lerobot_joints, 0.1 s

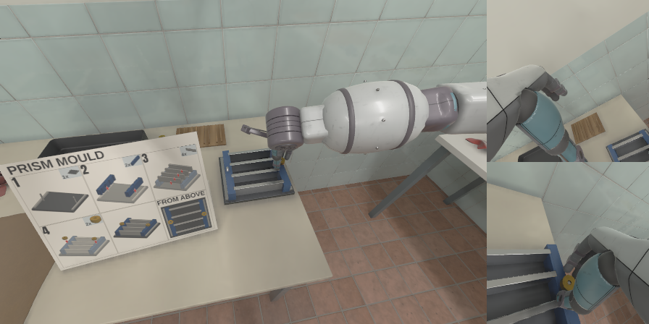R joints 113 54 -105 127 46 -94 117, 620 -234 74, -1 0 -100, 76 -65 -1, 36, tips 22 31 153, 29 89 155, 6 85 154. L joints 130 16 -59 96 69 -115 69, 664 -72 588, 0 0 -100, -100 0 0, 119, tips 22 14 152, 30 -130 154, 6 -130 154. Torso joints 460. Base. Head -11 49. Camera 203 -16 575, 65 -13 -75, -20 -98 0
{"right_j1.pos": 113.0, "right_j2.pos": 54.1, "right_j3.pos": -105.3, "right_j4.pos": 127.5, "right_j5.pos": 45.7, "right_j6.pos": -94.5, "right_j7.pos": 117.2, "right_grip.pos": 30, "right_thumb_x.pos": 21.8, "right_thumb_y.pos": 30.7, "right_thumb_z.pos": 152.8, "right_index_x.pos": 28.7, "right_index_y.pos": 88.7, "right_index_z.pos": 154.9, "right_middle_x.pos": 6.2, "right_middle_y.pos": 85.4, "right_middle_z.pos": 154.2, "left_j1.pos": 130.2, "left_j2.pos": 16.1, "left_j3.pos": -58.6, "left_j4.pos": 95.7, "left_j5.pos": 69.2, "left_j6.pos": -115.3, "left_j7.pos": 68.9, "left_grip.pos": 100, "left_thumb_x.pos": 21.5, "left_thumb_y.pos": 13.6, "left_thumb_z.pos": 151.9, "left_index_x.pos": 29.9, "left_index_y.pos": -129.6, "left_index_z.pos": 153.6, "left_middle_x.pos": 5.8, "left_middle_y.pos": -130.1, "left_middle_z.pos": 154.5, "t1.pos": 459.6, "forward.pos": 0.0, "left.pos": 0.0, "turn_left.pos": 0.0, "pan.pos": -11.4, "tilt.pos": 48.8}

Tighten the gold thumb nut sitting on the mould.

{"right_j1.pos": 114.6, "right_j2.pos": 58.3, "right_j3.pos": -107.6, "right_j4.pos": 129.6, "right_j5.pos": 41.4, "right_j6.pos": -82.7, "right_j7.pos": 102.7, "right_grip.pos": 28, "right_thumb_x.pos": 21.6, "right_thumb_y.pos": 31.3, "right_thumb_z.pos": 152.9, "right_index_x.pos": 30.7, "right_index_y.pos": 82.7, "right_index_z.pos": 154.9, "right_middle_x.pos": 6.0, "right_middle_y.pos": 85.3, "right_middle_z.pos": 153.9, "left_j1.pos": 130.2, "left_j2.pos": 16.3, "left_j3.pos": -58.5, "left_j4.pos": 95.7, "left_j5.pos": 69.2, "left_j6.pos": -115.2, "left_j7.pos": 68.7, "left_grip.pos": 100, "left_thumb_x.pos": 21.5, "left_thumb_y.pos": 13.6, "left_thumb_z.pos": 151.9, "left_index_x.pos": 29.9, "left_index_y.pos": -129.6, "left_index_z.pos": 153.6, "left_middle_x.pos": 5.8, "left_middle_y.pos": -130.1, "left_middle_z.pos": 154.5, "t1.pos": 459.3, "forward.pos": 0.0, "left.pos": 0.0, "turn_left.pos": 0.0, "pan.pos": -11.4, "tilt.pos": 48.9}
